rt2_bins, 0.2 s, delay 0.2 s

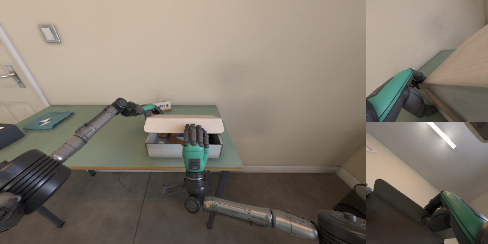R 544 -21 175, 96 -1 29, -29 3 96, 0, tips 14 37 124, 20 52 125, 4 51 125, -13 51 121, -28 51 110. L 780 141 54, 19 -34 -92, -83 45 -33, 54, tips 14 -11 125, 21 -79 126, 4 -81 126, -13 -82 121, -28 -84 109. Base. Head 0 22. Camera 186 0 442, 83 0 -56, 0 -100 0

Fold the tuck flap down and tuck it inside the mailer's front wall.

0 128 139 128 129 129 128 232 128 124 128 128 132 128 128 133 128 128 133 128 128 134 128 128 128 128 128 128 128 153 128 127 127 128 128 128 128 128 128 128 128 128 128 128 128 128 128 128 128 128
